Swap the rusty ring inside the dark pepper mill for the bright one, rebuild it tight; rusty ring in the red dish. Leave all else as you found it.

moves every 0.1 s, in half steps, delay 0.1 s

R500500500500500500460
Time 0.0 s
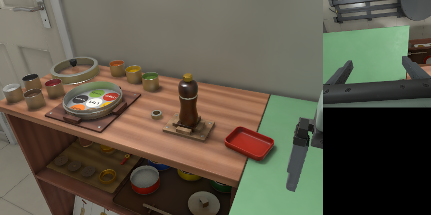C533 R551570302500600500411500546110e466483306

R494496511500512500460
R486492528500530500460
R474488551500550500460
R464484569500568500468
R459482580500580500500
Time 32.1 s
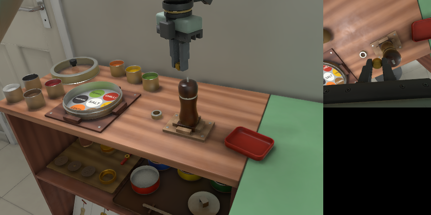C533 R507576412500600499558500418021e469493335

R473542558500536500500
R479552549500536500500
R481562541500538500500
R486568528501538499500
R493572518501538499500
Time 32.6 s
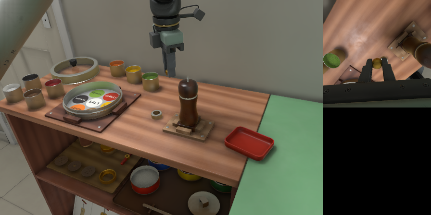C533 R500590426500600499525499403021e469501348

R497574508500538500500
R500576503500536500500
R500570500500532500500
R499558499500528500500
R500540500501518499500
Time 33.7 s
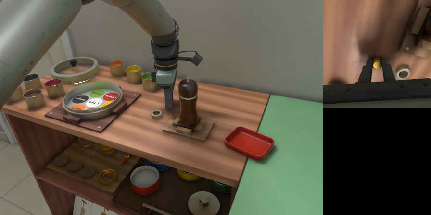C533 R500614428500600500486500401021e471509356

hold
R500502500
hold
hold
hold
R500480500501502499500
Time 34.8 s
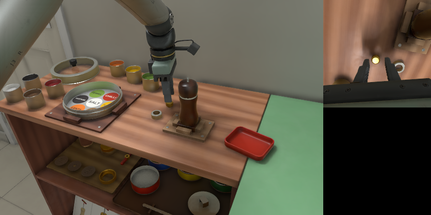C533 R500605426511599497477500403034e462500355

R503470472493520473500
R503472466490520473500
R503474466489520474500
R504476465489520474500
R507480462487520473500
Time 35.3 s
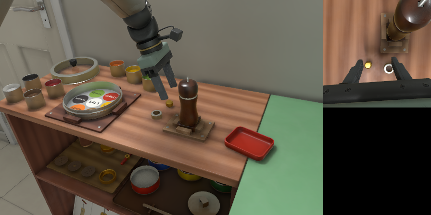C533 R501596416536592483457500410063e449494357

R509484460486520474500
R514488460485520476500
R519494462485520476500e490512518
R523502466485520476500
R527506468485518479500
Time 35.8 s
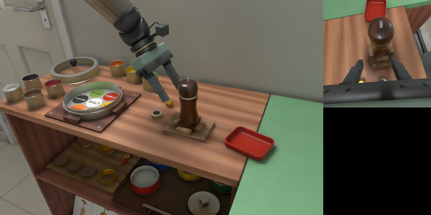C533 R505594406551578462440500420063e444495361

R533514465487514484500
R536520465493510490500
R531518475
R521514482
R510506490
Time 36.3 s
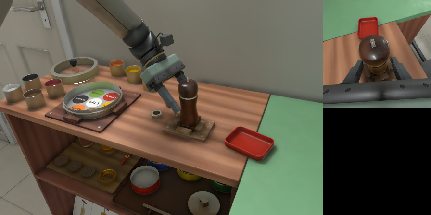C533 R513598398553571454434500425063e446499364

R503502497
hold
hold
R499500501500500500460
R499500501500500500460
R500500500500500500460
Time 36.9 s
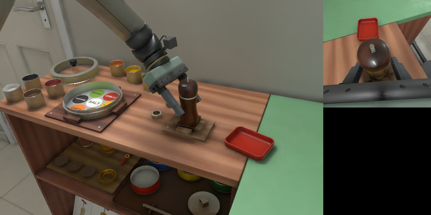C533 R513598398553571454434500425043e446499364

R500500500500500500490
R500500500500500500490
R500500500500500500490
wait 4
R501490501
R503480503
R501484501
hold
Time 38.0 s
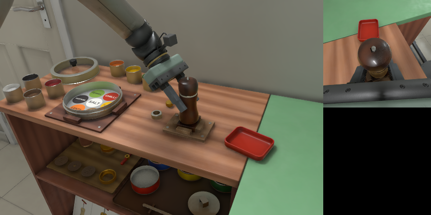C533 R514595398553571454434500424043e446498363

hold
R500480500
R500458500
R499442499
R500434500
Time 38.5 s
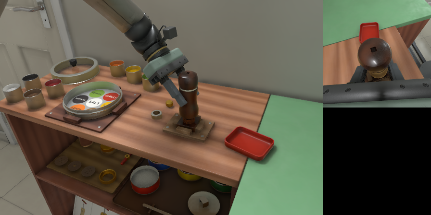C533 R514589398553571454434500424043e445495360

R500418500
R500406500
R503398500
R508404500
R538442499
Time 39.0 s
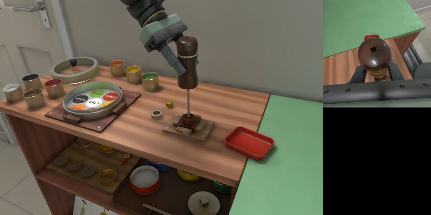C533 R514562398553571454434500424043e441487352

R568486500
R581530507
R576554517
R568566534
R558570547
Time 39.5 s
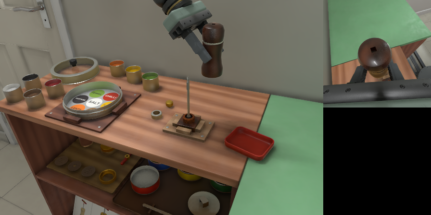C533 R532568400553571453434500425043e452498360

R545576551
R534584545
R521594533
R511596520
R504584510
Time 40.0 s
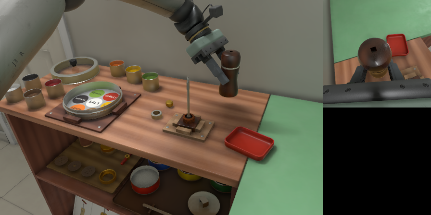C533 R542591411553571453434500425043e461519371

R500566503
R500542500
R500526500
hold
hold
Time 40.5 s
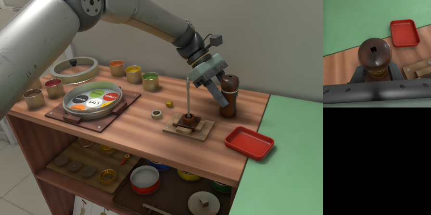C533 R543605412553571454434500425043e462524374

hold
R500502500500500500521
hold
hold
hold
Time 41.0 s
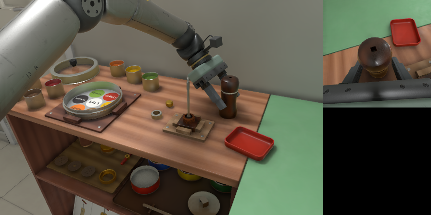C533 R543605412553571454434500425064e462524374

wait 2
R482490515
R460478528
R435468531504500507500
R416466521510500513483
R405472493511500514500
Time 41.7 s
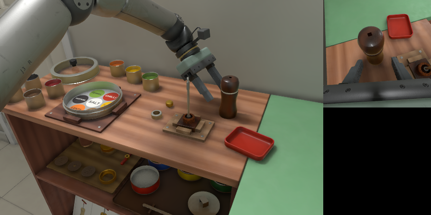C533 R527598418549576458435500424047e456517373

R405484461513500516500
R415498437513500516500
R431512428513502516500
R471534433510502513500
R510548445507500510500
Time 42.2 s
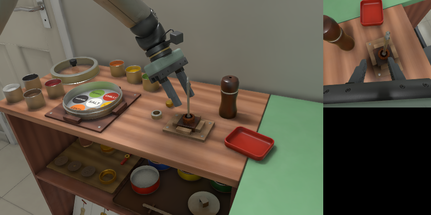C533 R510600403540585466435501424047e450497360

R524544465
R517526480
R507512493
hold
hold
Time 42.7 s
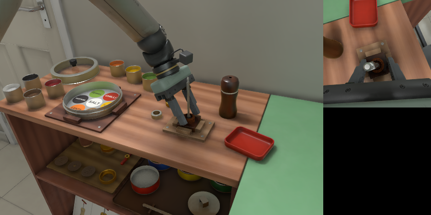C533 R514607397538586467435500424047e453498359

hold
R500500500500500500460
R500500500500500500460
R500500500500500500469
hold
R500488500
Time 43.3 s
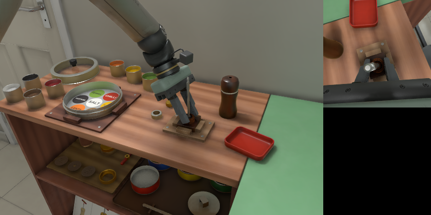C533 R514607397538586467435500424030e453498359

R500466500
R500440500
R501418501501498501500
R501402501500496500500
R500398500499496501500
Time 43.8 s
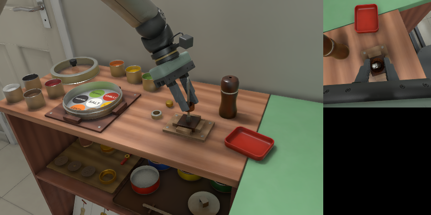C533 R514592398538587468436500423030e449490352

R500400500499496501500
R503400497500496500500
R518420490500496500500
R545458475500496500500
R564504465499496499500
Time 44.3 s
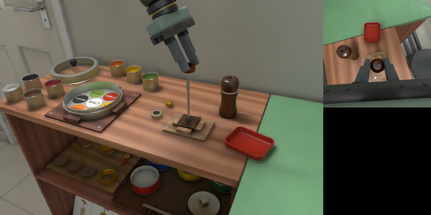C533 R518567395539587470439500421030e447484343

R564544462499494499500
R560570466500494500500
R560576466500496500500
R561574465501496499500e544526502
R558574465501494499500
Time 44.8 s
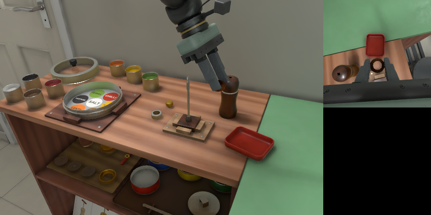C533 R534582386541587471442499418030e457489344

R557574466500494500500
R555576468500496500500
R545568475500496500500
R527552485
R513532493501498499500
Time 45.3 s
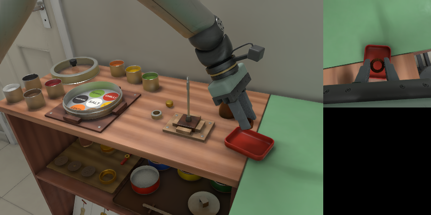C533 R548601377542587472446499416030e468498346

R504512496
hold
hold
R500520500
R500540500
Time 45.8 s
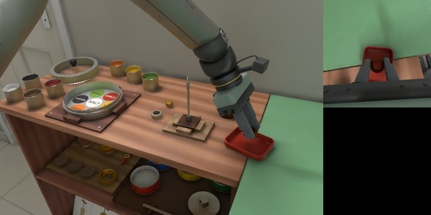C533 R549606376542587473446500416030e469500347

R500540500
R499526501
R499514501
hold
hold
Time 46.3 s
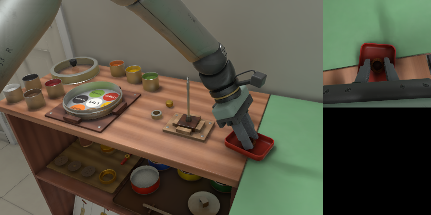C533 R549612377542587473446500416030e470503349

R500500500500500500510
R500500500500500500508
hold
hold
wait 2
R500474500
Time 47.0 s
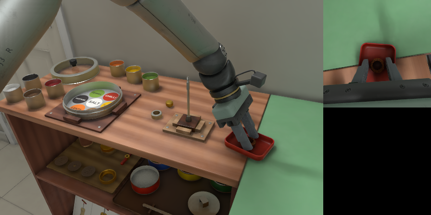C533 R549612377542587473446500416038e470503349

R500446500
R496420501
R487406510500502500500
R465410524500504500500
R439432538499504501504
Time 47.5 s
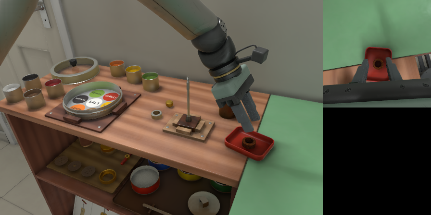C533 R545591379542587473445500416038e463493344

R419466549
R411492555500502500500
R408506558500504500500
R408510558
R408510558500502500500
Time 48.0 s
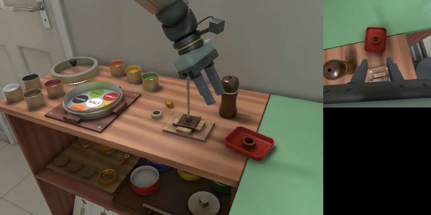C533 R521588394541587472443500418042e452490349

R408512558500502500500
R408516558500504500500
R411522555
R421542548499502501500
R436562541
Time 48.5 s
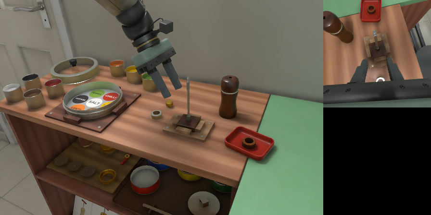C533 R497594410541586470441500419042e444493358

R462564527500502500500
R483550511
R496528501
hold
R500500500501500501500
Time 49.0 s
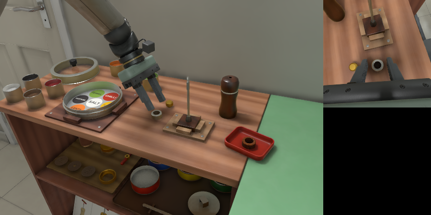C533 R491605413540586470440500420042e443498365

hold
R501502501
R501518501
R501536501
R500538500
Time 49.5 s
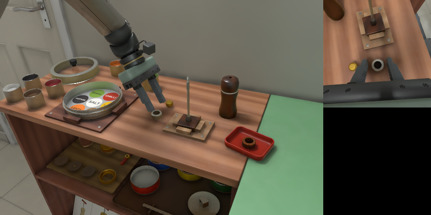C533 R491609414540587470440500420042e444500366

R499528499
R500516500
hold
hold
hold
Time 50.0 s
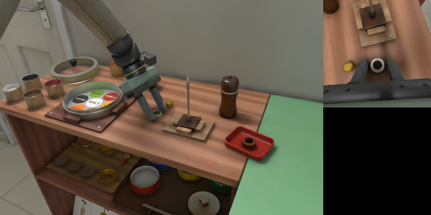C533 R491613414540587470440500420042e445502368

R500500500500500500460
R499500499500500500460
R499500499500500500470
hold
R501488501
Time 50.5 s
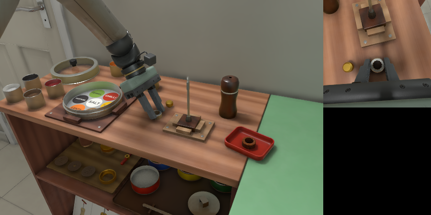C533 R491613414540587470440500420030e444502368

R501468501500502500500
R500444500
R500422500500502500500
R501408499500504500500
R501404499
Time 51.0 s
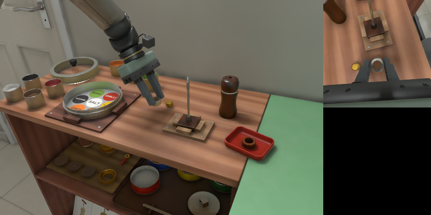C533 R492594414539587469438500421030e442495361

R509404494500504500500
R520408486
R538420473499504499500
R555436462499504499500
R567456454500504500500
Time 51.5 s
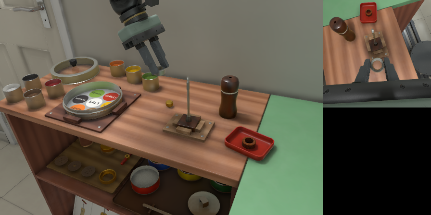C533 R501572407538587468436500423030e442487351

R572474448500504500500
R564490456
R545504469500502500500
R526508483
R510504493
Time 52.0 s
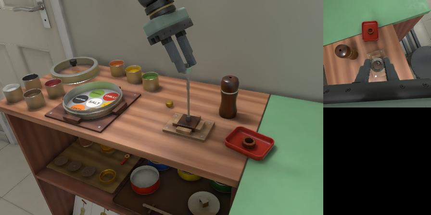C533 R514571398537587467434500425030e446486346

hold
hold
R500524500
R500552500
R500578503
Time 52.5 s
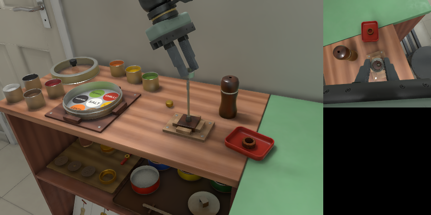C533 R514578397538587467434500425030e447487348

R499594501
R499602501
R500596500
R500572500
R499548501
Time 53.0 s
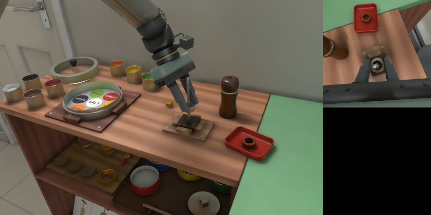C533 R514601398538587467434500425030e452496357

R497532500
R500524500
R501514499
hold
R500500500
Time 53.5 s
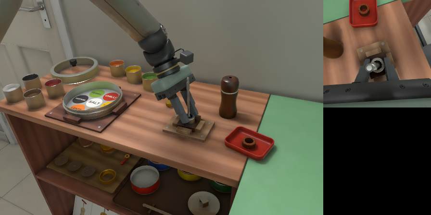C533 R514607398537587467434500425030e453498359

hold
R500500500500500500515
hold
hold
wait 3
R487484510
